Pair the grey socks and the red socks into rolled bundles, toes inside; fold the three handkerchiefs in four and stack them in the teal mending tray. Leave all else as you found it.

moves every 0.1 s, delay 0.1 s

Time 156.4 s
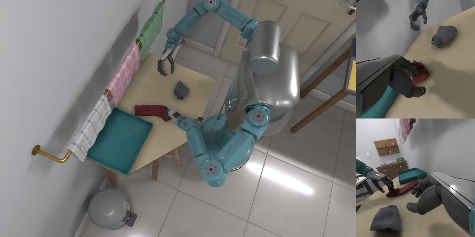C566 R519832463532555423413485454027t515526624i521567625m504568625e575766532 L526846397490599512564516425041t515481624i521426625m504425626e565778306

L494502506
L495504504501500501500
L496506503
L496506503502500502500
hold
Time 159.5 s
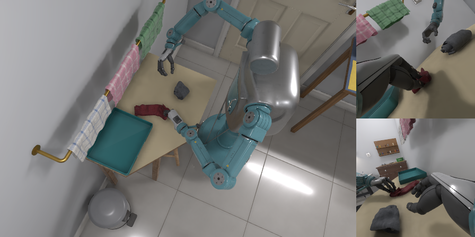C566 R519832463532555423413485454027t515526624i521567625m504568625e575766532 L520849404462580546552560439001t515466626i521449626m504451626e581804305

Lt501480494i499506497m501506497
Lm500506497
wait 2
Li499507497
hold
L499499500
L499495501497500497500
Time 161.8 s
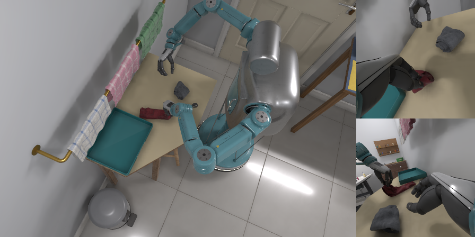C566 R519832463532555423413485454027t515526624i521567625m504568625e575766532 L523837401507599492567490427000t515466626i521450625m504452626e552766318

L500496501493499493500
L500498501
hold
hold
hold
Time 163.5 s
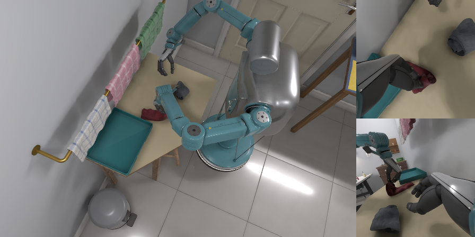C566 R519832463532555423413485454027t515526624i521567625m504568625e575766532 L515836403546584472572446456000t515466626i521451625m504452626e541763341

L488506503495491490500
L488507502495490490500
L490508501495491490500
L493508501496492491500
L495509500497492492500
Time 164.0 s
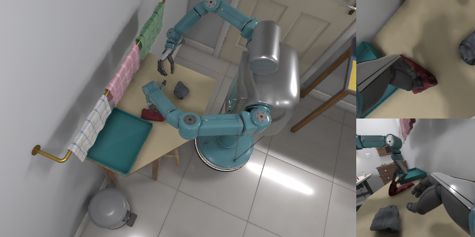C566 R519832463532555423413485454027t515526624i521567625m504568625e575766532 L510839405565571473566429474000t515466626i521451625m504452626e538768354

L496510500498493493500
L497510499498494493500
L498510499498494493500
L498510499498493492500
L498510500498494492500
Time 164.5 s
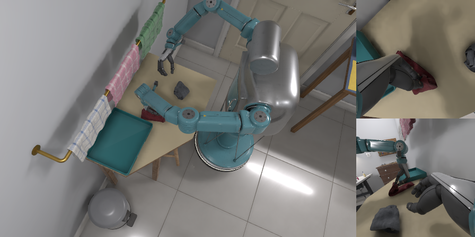C566 R519832463532555423413485454027t515526624i521567625m504568625e575766532 L509843405578560480558420485000t514466626i521451625m504452626e539775364

L498509500498494493500
L499506500
hold
L500500499500500500500
hold
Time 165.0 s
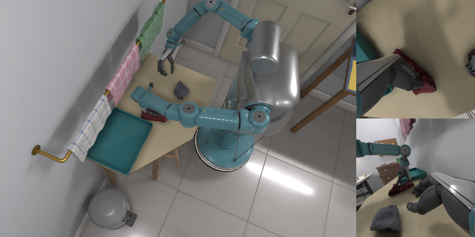C566 R519832463532555423413485454027t515526624i521567625m504568625e575766532 L509846405583553484552415490000t514466626i521451625m504452626e540780373

L500500500
hold
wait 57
L500499500500501505500t502482495i500504498m501503498
L500499499501501510500t501493497i500495500m500493499e495484470
L499498499502501512500t501508499i501480502m500483501
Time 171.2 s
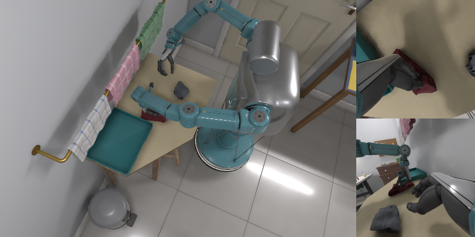C566 R519832463532555423413485454027t515526624i521567625m504568625e575766532 L509846405582555484554416490000t514466626i521451625m504452626e540779371

L498499500503501511500t501515499i500476500m500473502
L497501501503502512500t501518499i500478498m501480500
L496501501503502513500t500511499i500489498
L497501501503502515500t500504500m500495498
L497501501503502516500m500495499
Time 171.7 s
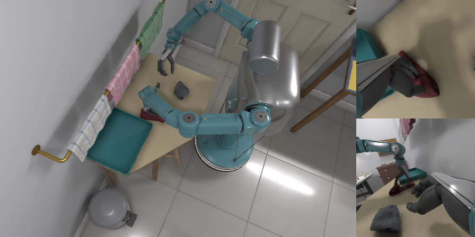C566 R519832463532555423413485454027t515526624i521567625m504568625e575766532 L507846405567572485571431484038t515480624i521426625m504429626e539772357

L497501501504503516500
L497500501504503517500m500497500
L497500501505503518500e504489481
L498499502505503518500
L499499501505503518500m500501500
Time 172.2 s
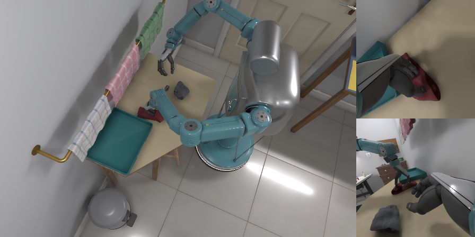C566 R519832463532555423413485454027t515526624i521567625m504568625e575766532 L505847406541590488587457476041t515481625i521426625m504424625e540767346

L499499501505503518500
L499498500505504518500
L501498500506504518500
L502498500506503518500
L502498500506503517500t500499499
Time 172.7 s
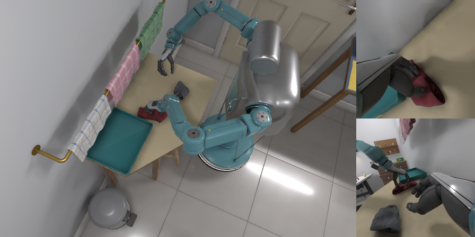C566 R519832463532555423413485454027t515526624i521567625m504568625e575766531 L503847407509600497594490467041t515481625i521426625m504425625e543766336

L501498501504502511500
hold
Lm500501501
hold
Lt499500500
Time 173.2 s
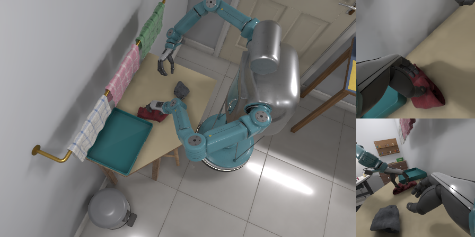C566 R519832463532555423413485454027t515526624i521567625m504568625e575766532 L503846407493600503593507465040t515480624i521426625m504426625e545770331

L500498499500501501500
L501494498501502504500e502496495
L502490497502503506500
L502489497503503507500
L502489497503503507500
L502490498503503506500
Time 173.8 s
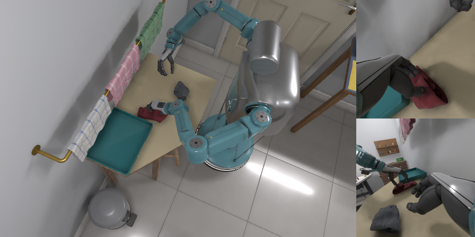C566 R519832463532555423413485454027t515526624i521567625m504568625e575766532 L503843406486599506591515462039t515480624i521426625m504426626e546769328

L501492499502502505500
L501496499
hold
L500500500
hold
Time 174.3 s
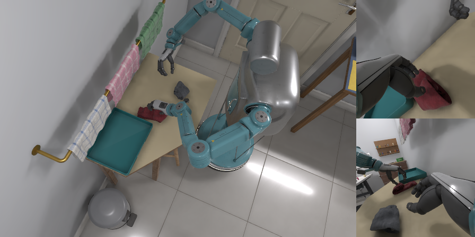C566 R519832463532555423413485454027t515526624i521567625m504568625e575766532 L504839406480597509589522460039t515480624i521426625m504426626e548769324

hold
L505499497499501498500
L511498495498502497500
L514498494498503496500
L513499494499503496500
L512501494499503497500
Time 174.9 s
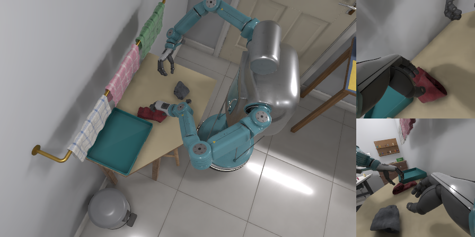C566 R519832463532555423413485454027t515526624i521567625m504568625e575766532 L508839403484598508588518457039t515480624i521426625m504426626e549768322

L511503495499502498500
L511506495500502499500e504501495
L510510496500502501500e504505494
L508512497502501504500e505511493
L506515497503501506500
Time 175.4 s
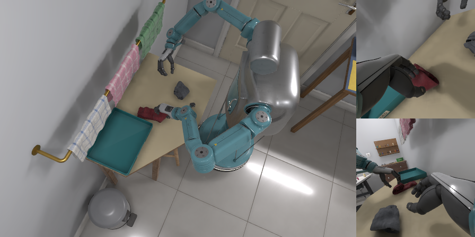C566 R519832463532555423413485454027t515526624i521567625m504568625e575766532 L514842401485599508587517453039t515480624i521426625m504426626e552768319

L504517498504500508500
L503517499504500508500
L502511499503500505500t501500500
hold
hold
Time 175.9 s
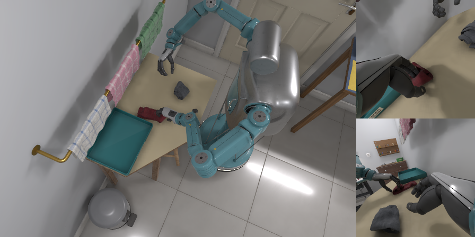C566 R519832463532555423413485454027t515526624i521567625m504568625e575766532 L515848400475596514584529454040t515480624i521426625m504426626e555778316

L500500500500500500500
hold
L499501501t500496500i500504500m500506499
L498503501500500499500
L497503501500500500500i500504500m500505500
L498502501501500502500t500497500i500504500m500504500
L498501502502500504500t500497500i500504500m500504500
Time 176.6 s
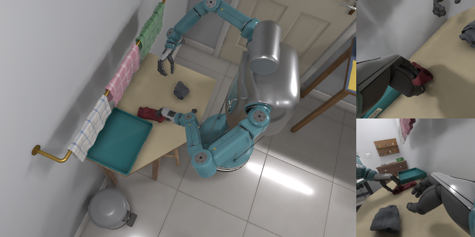C566 R519832463532555423413485454027t515526624i521567625m504568625e575766532 L514849400474596514584529454031t516477624i521430625m504431625e555778316

L498500501503500506500i500504500m500505500
L498501501503500507500t500497500i500504500m500505500
L498501501504500507500t499497500i500504500m500505500
L498502501505500509500t499497500i500504500m500505500
L498502500506500511500t500496500i500504500m500505500
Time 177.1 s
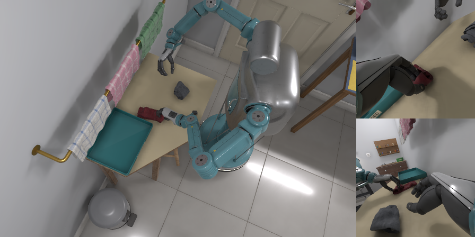C566 R519832463532555423413485454027t515526624i521567625m504568625e575766532 L513849401464591520580541456021t515473624i521436625m504438625e557783315

L499502500506500512500t500496500i500505500m500505500e507514498
L499502500506500511500t500496500i500505500m500505500
L498501501504500508500t500496500i500505500m500506500
L497500501502500504500t500496500i500505500m500506499
L496499502t500495500i500506500m500507499
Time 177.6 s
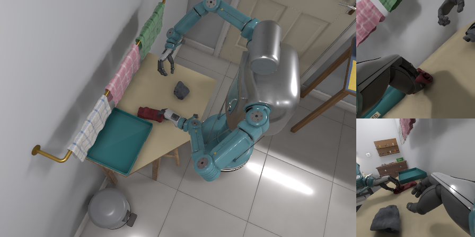C566 R519832463532555423413485454027t515526624i521567625m504568625e575766532 L512849402449581528571558461012t516469624i521441626m504444626e560790314

L496498502t500494500i500507500m500507499
L497498501t500498499i500507499
L498499501i500509498m500507499
Lt500493498i500505498m500503498
Lt500488498i499506498m500503498
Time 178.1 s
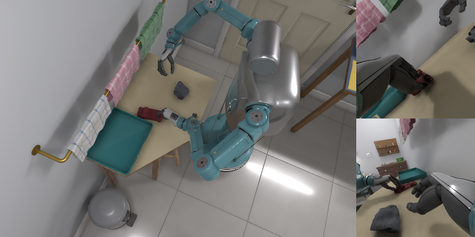C566 R519832463532555423413485454027t515526624i521567625m504568625e575766532 L510848403449581529571559461007t516471625i522448626m504449627e560790315

Lt501483496i499507497m501504497
Li499508497
hold
hold
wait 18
L502498500497499496500
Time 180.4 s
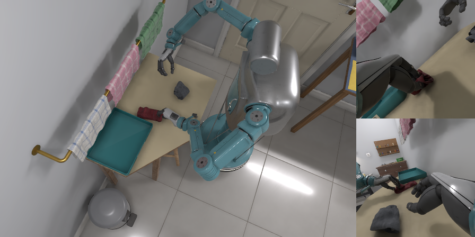C566 R519832463532555423413485454027t515526624i521567625m504568625e575766532 L510848403449581528571559461005t516468625i522447626m505448626e560790315

L504495499495499491500
L505494499494499488500
L505494500494499488500
L506493500494499488500
L507493500494499488500e490478504
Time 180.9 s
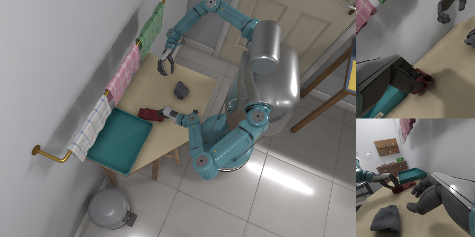C566 R519832463532555423413485454027t515526624i521567625m504568625e575766532 L513846402462591520580542458005t515468625i522448626m505448626e557784315

L508493500494499487500
L509493500493498485500
L510493500493497484500
L510493500493497484500
L509493500493497484500
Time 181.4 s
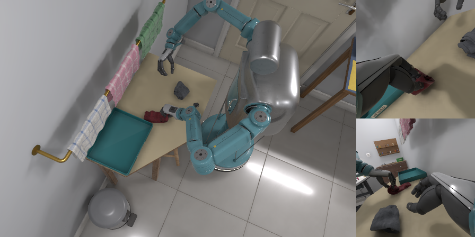C566 R519832463532555423413485454027t515526624i521567625m504568625e575766532 L519843401486599507589516457005t515468625i522448626m505449626e553773318

L507493500493496484500
L504494501493496484500
L501494501493496484500e490481516
L498494502494496484500e491483516
L496495502495496485500e492487516
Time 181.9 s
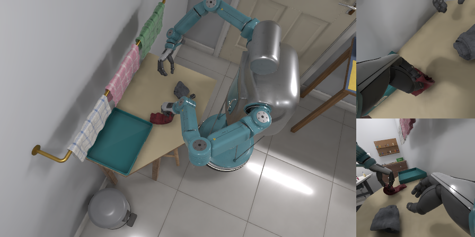C566 R519832463532555423413485454027t515526624i521567625m504568625e575766532 L522839401514599494592485463005t515468625i522448626m505449626e548764325

L495497502495496485500
L494498502495496485500
L491500502495496485500
L489502502495496484500
L488504502495497484500
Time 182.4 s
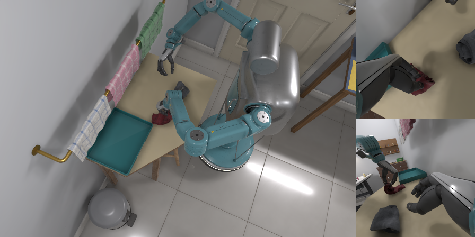C566 R519832463532555423413485454027t515526624i521567625m504568625e575766532 L519838402541590487586457472005t515468625i522448626m505449626e544760334

L487505503496497485500
L487506503496497486500
L487507502496497486500i499508497
L487508502496497486500
L487509502497497487500
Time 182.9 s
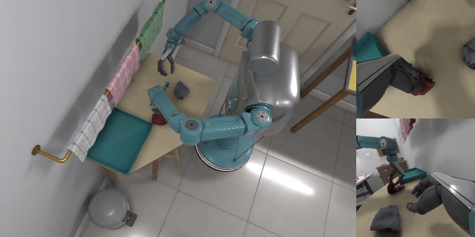C566 R519832463532555423413485454027t515526624i521567625m504568625e575766532 L514840403564574483572433481004t515468625i522449626m505449626e540765347

L487510502497497488500
L488510501497498488500
L490509501498498490500
L490508501498498493500
L491507500498499494500
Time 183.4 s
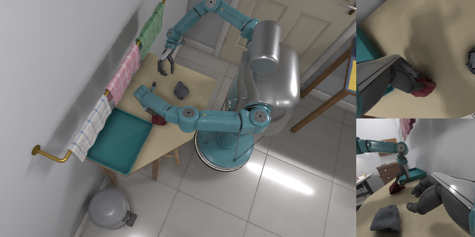C566 R519832463532555423413485454027t515526624i521567625m504568625e575766532 L508844404579558483557419488004t515468625i522449626m505449626e539775366

L495505500499499495500
hold
hold
hold
hold
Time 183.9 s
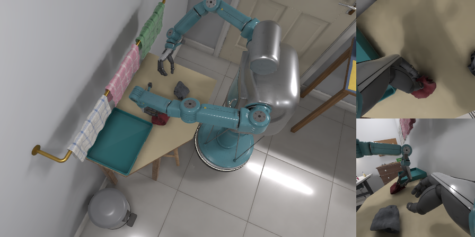C566 R519832463532555423413485454027t515526624i521567625m504568625e575766532 L507846404583553483552415489004t515468625i522449626m505449626e542781379

hold
L500500500500500499500
hold
hold
hold
hold
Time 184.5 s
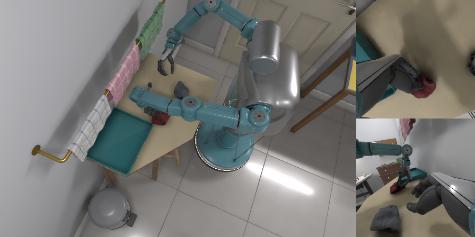C566 R519832463532555423413485454027t515526624i521567625m504568625e575766532 L507846405583553483552415489004t515468625i522449626m505449626e542782382

hold
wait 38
Le500504497
hold
L502497499499500498500
L505493498499500497500
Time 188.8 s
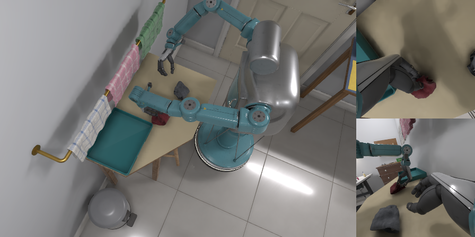C566 R519832463532555423413485454027t515526624i521567625m504568625e575766532 L507846405583553483552415489004t515468625i522449626m505449626e542783381

L508492499499500495500
L508493497499500495500
L509495499499500494500
L510497498499500494500
L511500498499500494500
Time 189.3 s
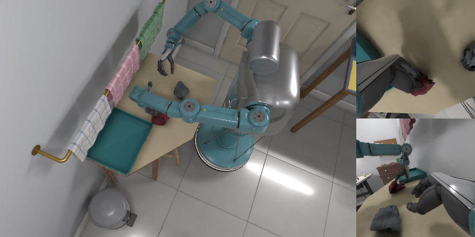C566 R519832463532555423413485454027t515526624i521567625m504568625e575766532 L510842403587546482545411491004t515468625i522449626m505449626e542782379

L511502497499500493500
L510505497499500493500
L510507498499500494500e506507514
L510508497499500495500e504507508
L510508497499500495500
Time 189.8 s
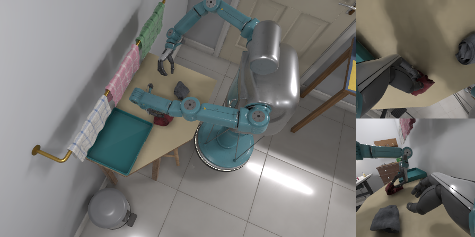C566 R519832463532555423413485454027t515526624i521567625m504568625e575766532 L516843402592535481535406493004t515468625i522449626m505449626e543785383

L507505498499500497500
hold
hold
hold
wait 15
L498500501500500503500t501486496i499507497
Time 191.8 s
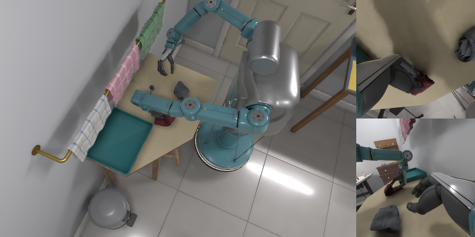C566 R519832463532555423413485454027t515526624i521567625m504568625e575766532 L519845401593531481530405494004t515468625i522449626m505449626e544787384

L499498501501501507500t501493497i499499499m499497499
L500496499502500509500t500505499i500482502m499488500
L501496499503500510500t500512499i499480500m499476501e497500458
L500497501503501511500t500514500i499483499m500480499
L498499501502501512500i500489498m500487499
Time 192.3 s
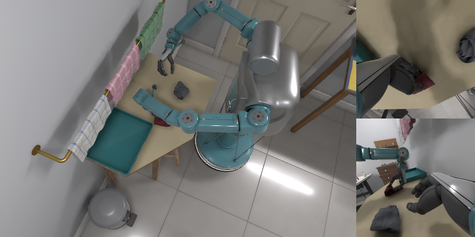C566 R519832463532555423413485454027t515526624i521567625m504568625e575766532 L518845401589542481541409491020t515472624i522436627m504438626e541786365

L497500501503501513500m501494499
L496501501503501513500t500501500i500497500m500495500
L495501501503501514500m500495501
L495501501503501514500i500500501m500495501
L495501501503501515500
